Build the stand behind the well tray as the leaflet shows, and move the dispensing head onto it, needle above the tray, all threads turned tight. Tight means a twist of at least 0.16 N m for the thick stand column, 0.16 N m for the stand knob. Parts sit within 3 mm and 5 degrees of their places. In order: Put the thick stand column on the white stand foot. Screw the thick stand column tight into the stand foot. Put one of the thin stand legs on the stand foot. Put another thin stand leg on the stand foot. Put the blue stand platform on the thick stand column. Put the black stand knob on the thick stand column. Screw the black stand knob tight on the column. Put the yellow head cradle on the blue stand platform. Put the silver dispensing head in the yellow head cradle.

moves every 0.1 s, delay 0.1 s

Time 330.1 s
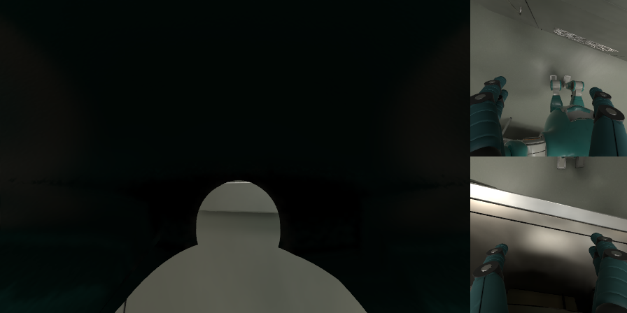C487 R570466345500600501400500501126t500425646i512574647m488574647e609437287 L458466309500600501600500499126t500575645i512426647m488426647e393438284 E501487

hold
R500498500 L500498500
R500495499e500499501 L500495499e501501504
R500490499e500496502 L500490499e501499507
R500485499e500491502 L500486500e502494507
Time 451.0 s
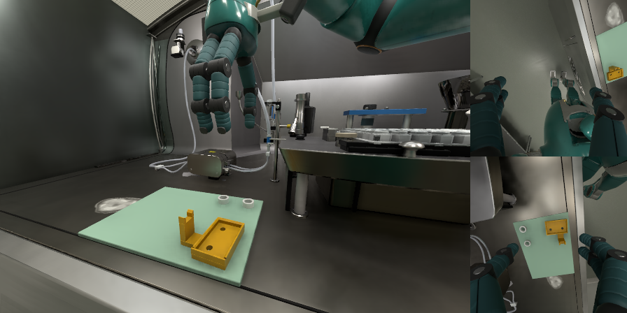C513 R501503305500600500460501408095t500443645i512556646m488556647e569459332 L419463244499600501571500571126t500575645i512426647m488426647e404440178 E455512

R493525497
R497526499500500500500
R498526499
R500527500
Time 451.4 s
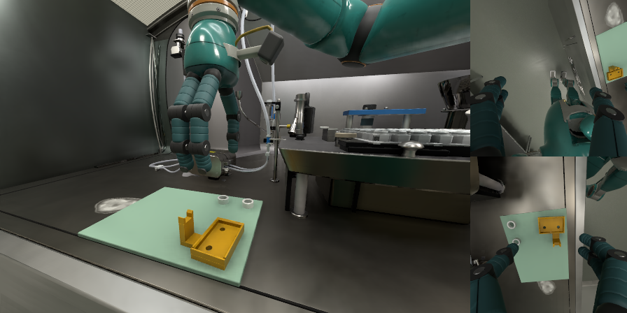C513 R496515303500600500464500407095t500443645i512556646m488556647e564466333 L419464244499600501571500571126t500575645i512426647m488426647e403440178 E455512

R500527500
R500526500
R500524500
R501522500
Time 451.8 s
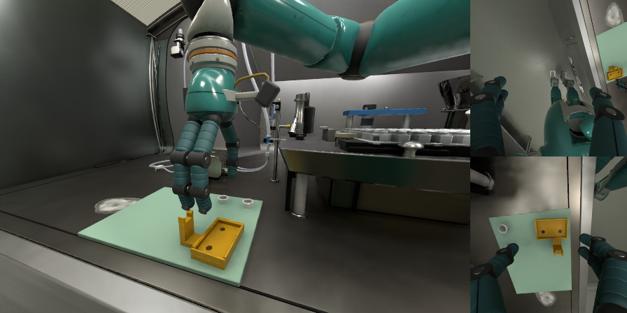C513 R496526303500600500464500407095t500443645i512556646m488556647e564472334 L419464244499600501571500571126t500575645i512426647m488426647e403440178 E455512

R501514500
hold
hold
hold
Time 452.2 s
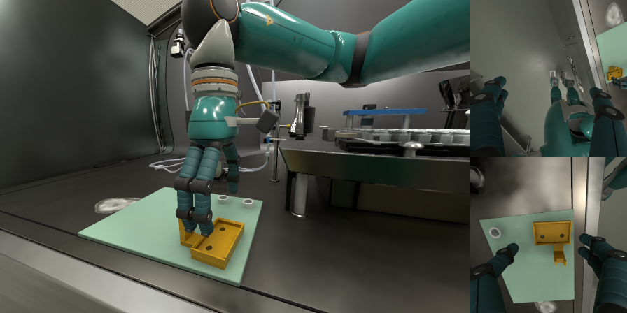C513 R496531303500600500464500407095t500443645i512556646m488556647e564473334 L419464244499600501571500571126t500575645i512426647m488426647e403440178 E455512

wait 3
R499509497
R498519495
R499524495
R499522497
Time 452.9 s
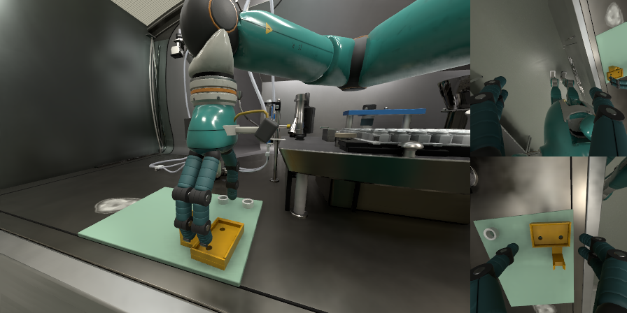C513 R496536302500600500464500407095t500443645i512556646m488556647e563477334 L419464244499600501571500571126t500575645i512426647m488426647e403440178 E455512

R499518498
R500512499
R501507500
hold
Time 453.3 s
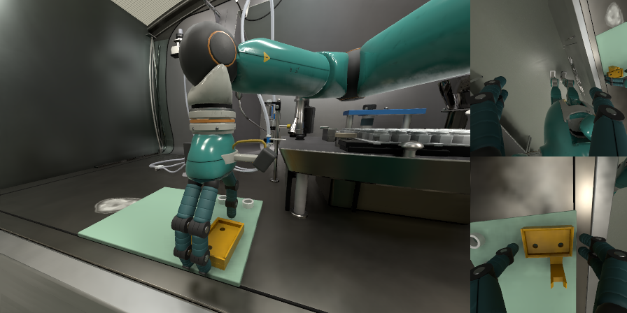C513 R495543301500600500464500407095t500443645i512556646m488556647e563481334 L419463244499600501571500571126t500575645i512426647m488426647e403440178 E455512

hold
hold
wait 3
R500500500500501500500t500512500i500491500m500492500e500496500
Rt500515500i500487500m500488500
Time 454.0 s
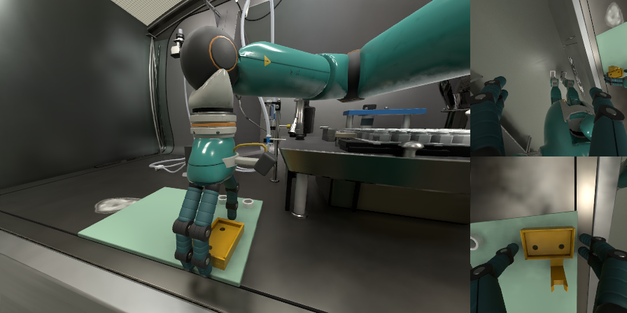C513 R496543301500600500464500407095t500443645i512555646m488556647e563481334 L419464244499600501571500571126t500575645i512426647m488426647e403440178 E455512

R499501500i500487500m500488500
R500502500t500498500i500494500m500490500
Rt500504500i500492500m500493500
Rt500518498i500484499m500486499
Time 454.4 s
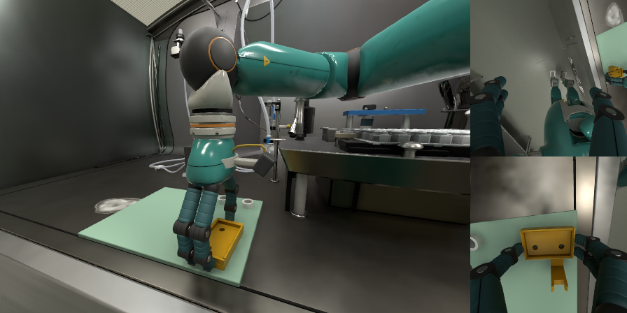C513 R495544301500600500463500407077t500451646i512545646m488545647e562480334 L419464244499600501571500571126t500575645i512426647m488426647e404440178 E455512

Rt500531495i500479498m500480498
R500499500i500479498
R500486500t500534493i500473496m500475496
R500472500m500474496
R499461500
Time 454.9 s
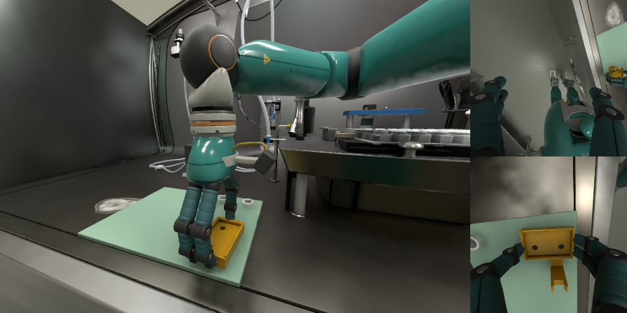C513 R495540301500600500463500407073t500454645i512544646m488544646e563477334 L419464244499600501571500571126t500575645i512426647m488426647e404440178 E455512

R500457500
R500456500
R500456500
R502456501
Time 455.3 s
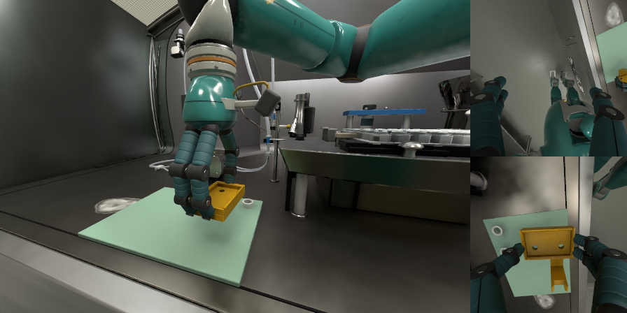C513 R496522301500600500463500407073t500454645i512544646m488544646e563468334 L419464244499600501571500571126t500575645i512426647m488426647e404440178 E455512

R507458503499499500500
R521464509499492500500
R535470514500483500500
R547476518500478500500
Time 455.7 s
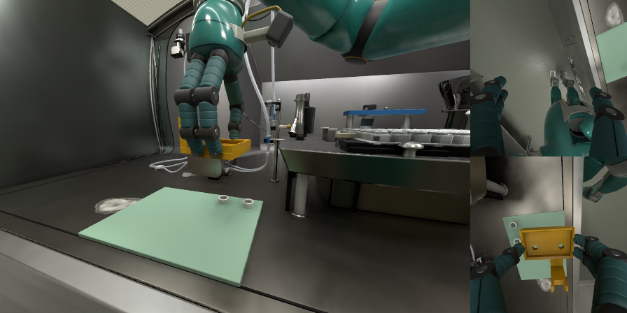C513 R502505304500600500472500404073t500454645i512544646m488544646e573460331 L419464244499600501571500571126t500575645i512426647m488426647e404440178 E455512

R552481521499477500500
R555484523499477500500
R554485524500477499500
R553486526500477499500
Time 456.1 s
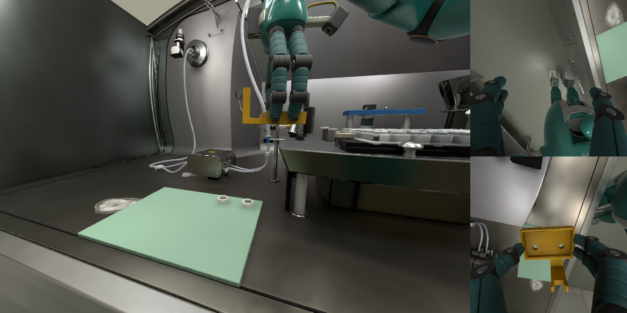C513 R521497312499600499501499400073t500454645i512544646m488544646e594456323 L419464244499600501571500571126t500575645i512426647m488426647e403440178 E455512

R552486527500477500500
R552487529500475500500e538484455
R552488530500474500500
R551489532500474500500
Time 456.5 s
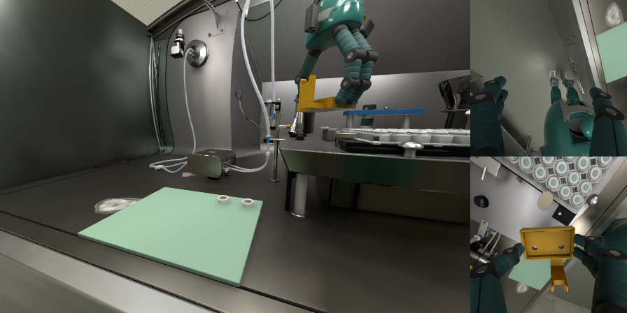C513 R547491326499600499540500408073t500454645i512544646m488544646e618446299 L419464244499600501571500571126t500575645i512426647m488426647e403441179 E455512

R551489533501475500500
R551489533501475500500
R550489533500476499500
R549490534500476499500e504504497
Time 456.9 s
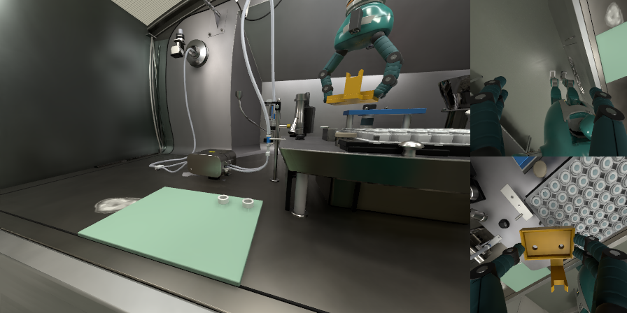C513 R569486340499600500570501429073t500454645i512544646m488544646e623445290 L419463244499600501571500571126t500575645i512426647m488426647e403440178 E455512

R549491534501476499500e502505502
R547491532501476500500
R543492530500477500500
R532497523500483499500
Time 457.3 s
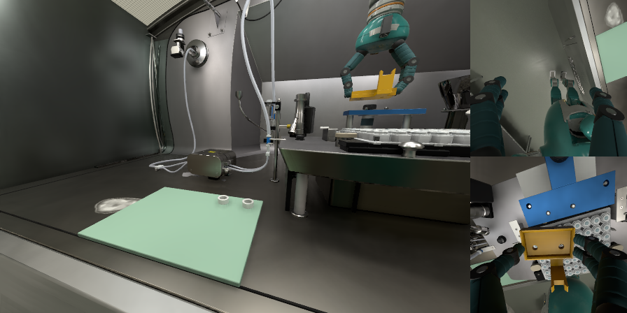C513 R590482354499600499590501457073t500454645i512544646m488544646e623446291 L419464244499600501571500571126t500575645i512426647m488426647e403440178 E455512

R521502516501489499500
R510509508501494499500
R503514503
R500510501
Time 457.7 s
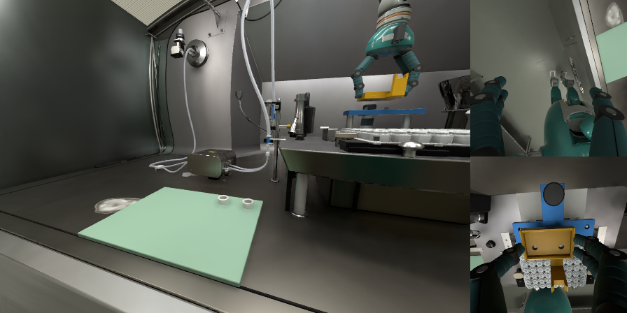C513 R598484360499600500596500470073t500454645i512544646m488544646e623447292 L419464244499600501571500571126t500575645i512426647m488426647e403440178 E455512

hold
R500500500
hold
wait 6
Re498494498
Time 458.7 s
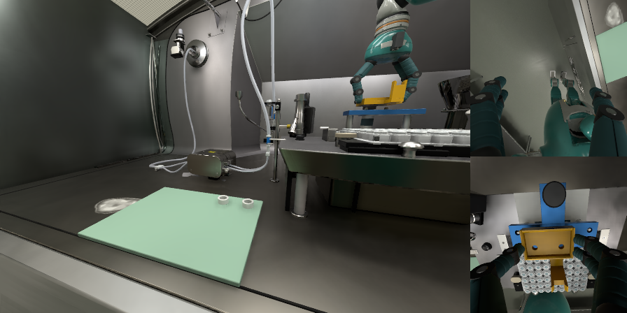C513 R598486360500600500596500470073t500454645i512544646m488544646e623447292 L419464244499600501571500571126t500575645i512426647m488426647e404440178 E455512

Re496489496
Re495487495
Re495487495
R500499500e494486495
